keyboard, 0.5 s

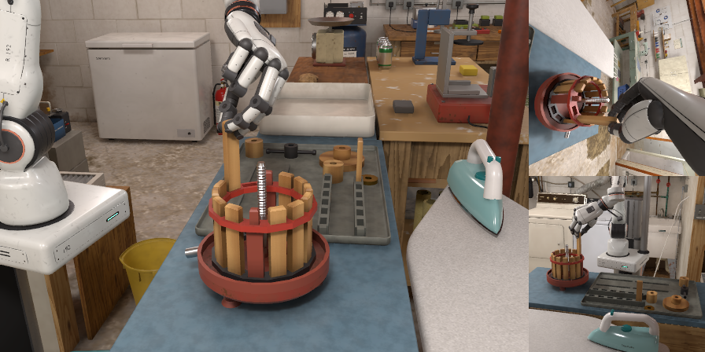R -59 261 878, -45 79 -42, 66 -2 -75, 7, tips 21 51 177, 34 79 178, 9 80 178, -14 60 80, -31 59 72. Base. Camera 538, -1 38 93, 100 2 0

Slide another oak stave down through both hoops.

> a1 f11 s1 x7
